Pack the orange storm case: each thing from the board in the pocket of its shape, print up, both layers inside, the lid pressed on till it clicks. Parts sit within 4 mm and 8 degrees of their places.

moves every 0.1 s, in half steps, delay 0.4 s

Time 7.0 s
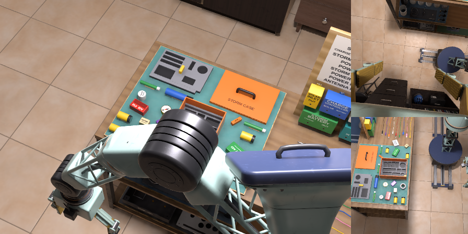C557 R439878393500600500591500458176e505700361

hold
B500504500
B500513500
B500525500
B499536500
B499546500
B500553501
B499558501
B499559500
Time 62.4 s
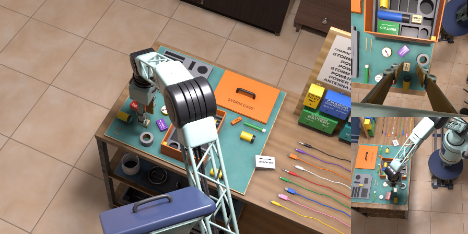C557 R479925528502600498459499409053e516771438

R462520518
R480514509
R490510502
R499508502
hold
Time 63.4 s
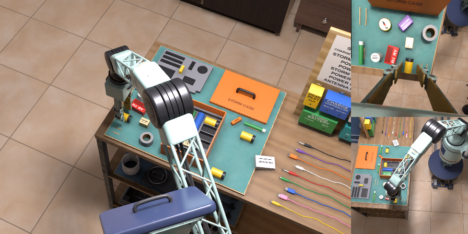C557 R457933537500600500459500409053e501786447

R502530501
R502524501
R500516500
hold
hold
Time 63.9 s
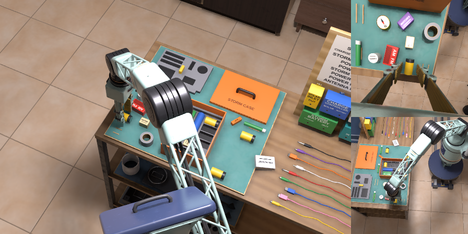C557 R457938538500600499459500409053e501788449

hold
R500500500500500500471
hold
hold
hold
hold
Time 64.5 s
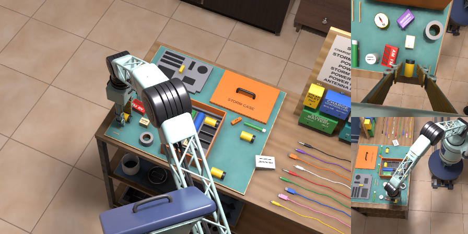C557 R458941538500600500459500409053e500790450

hold
R500500500500500500492
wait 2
R500488500
R504474498
R519454495
R539442494503500500500
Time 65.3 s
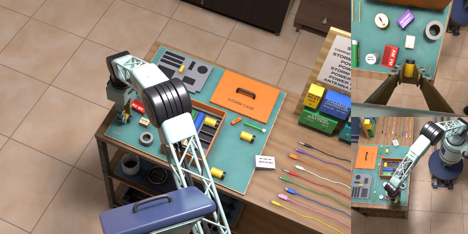C557 R458941538500600500459500409032e500790450

R567438488504500498500
R588444485505500497500
R599454484504500495500
R602462484505500494500
R603468482504500493500
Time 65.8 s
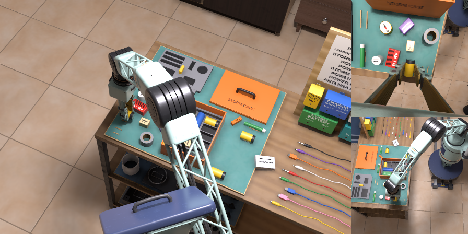C557 R462932537500600501459501409032e504783446

R605470481504500493500
R606476482504500493500
R606480482505500494500
R606482482505500494500
R608486480505500494500
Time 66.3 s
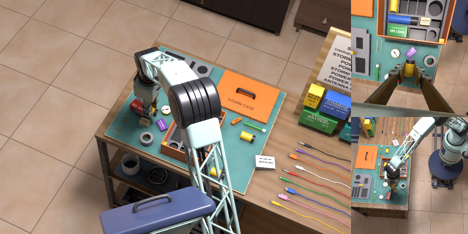C557 R489920532502600508460508409032e520767435

R609490482505500491500
R606494482505500491500
R601500482504500493500
R591506485504500495500
R570512488
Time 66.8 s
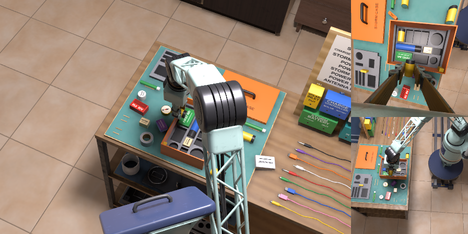C557 R518915527505599514460515409032e535757426

R548514493501502496500
R524516496
R510512501
R503510500
hold
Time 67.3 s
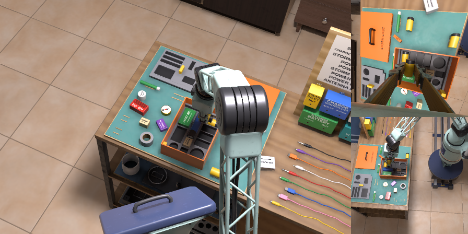C557 R544915523507598519461520410032e547753420

hold
R500500500
hold
hold
hold
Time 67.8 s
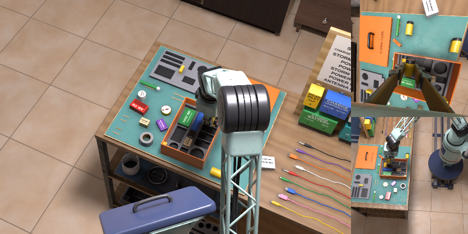C557 R547918522509598518461521410032e548753422

R500510503
R500524503
R500542503
R500552500
R500556500
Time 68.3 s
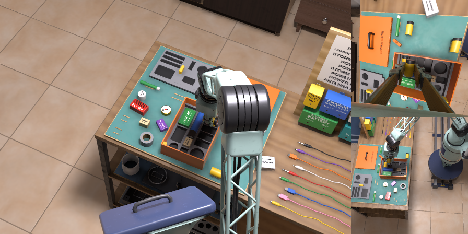C557 R547919522509598518461521410032e548753422

R500546500
R500530500
R500522500
R498514499
R500512500
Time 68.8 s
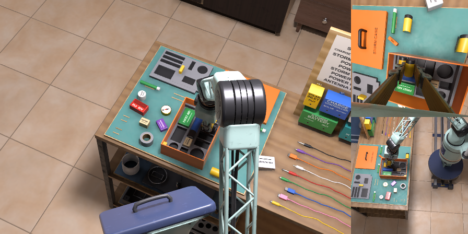C557 R547932522509598518461520410032e547759430

hold
hold
R500502500500500500510
R500502500500498500505
hold
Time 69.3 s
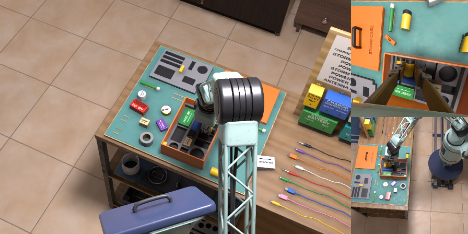C557 R547937523509598518461520410032e547762434

hold
R500500500
R500492500
R500478500
R500454500
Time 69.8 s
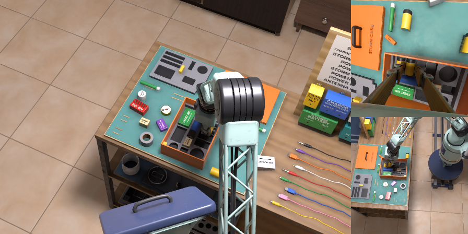C557 R547937523508598518462520410037e547762434

R500438500
R503436500
R508448499498502499503
R529466496494502501500
R556480492492500504511
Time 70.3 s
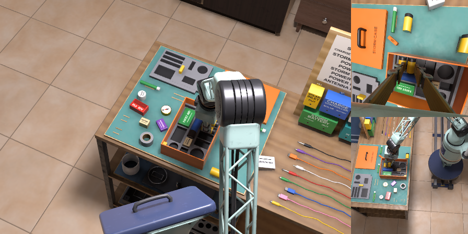C557 R547930523508598519462521410037e547759430

R581498490489500507500
R597508484486502507505
R604522485485502506500
R602528484485502506500
R590536486488502505500
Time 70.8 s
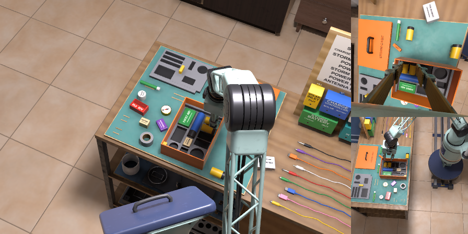C557 R556919521507599515461517409049e551754423

R576540487489502504500
R553536492
R532532496497500497500
R514524496
R506516499
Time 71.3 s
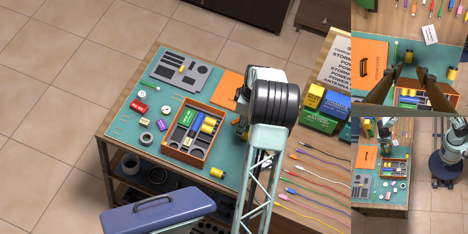C557 R582926517499600502459502409053e569759430

R501506498500500497500
hold
hold
hold
R500510500
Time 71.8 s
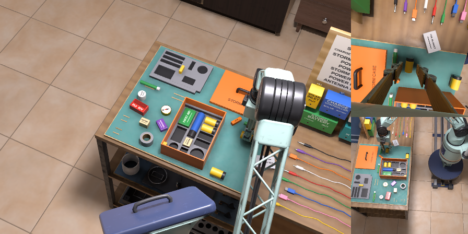C557 R589933516499600500459500409053e575764435

R500522500
R500530503
R500530503
R500524500
R500514500
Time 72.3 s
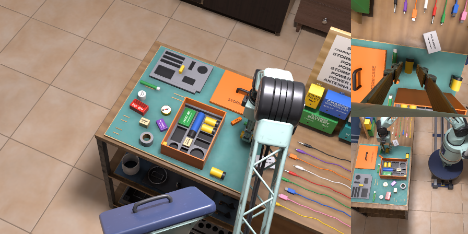C557 R589935516500600500459500409053e574764436

R500506500
hold
hold
R500500500500500500471
hold
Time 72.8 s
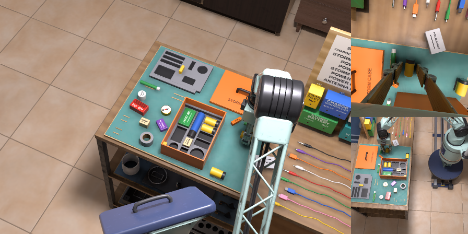C557 R589941516500600500459500409053e575768440

hold
hold
hold
hold
hold
hold
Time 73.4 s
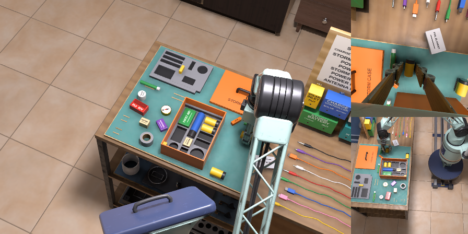C557 R589941516500600500459500409040e575768440

R500488500
R497476500
R480458499503500500500
R462444499505500497500
R440434497507500495500
R424436497509498495500
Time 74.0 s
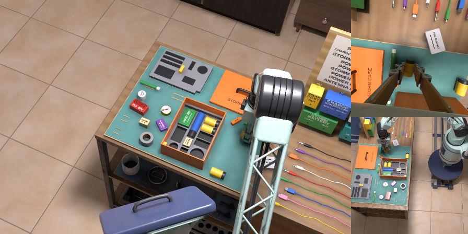C557 R589939516500600500459500409032e575767439

R414440496509498495500
R410444493509498495500
R406452494510498498500
R406460494510498498500
R413476495508500499500
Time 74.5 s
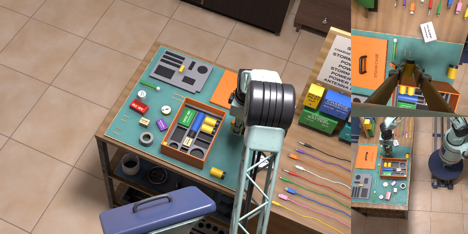C557 R574924516504600507459508409032e565757428

R424492497506500499500
R447512498503498500500
R469524497502498501500
R487522500
R497514500
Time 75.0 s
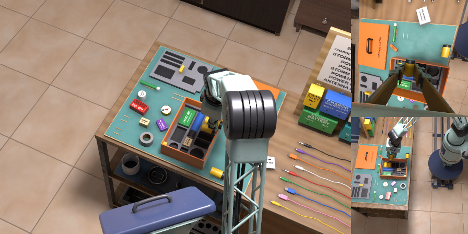C557 R549913514509598517461519410032e550749415

R501508498
R501504498
R500502500
hold
hold
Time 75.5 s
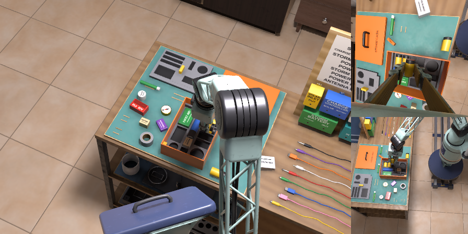C557 R543918514509598518462520410032e546750417

hold
R500510500
R500524500
R500542500
R500552500503502500500
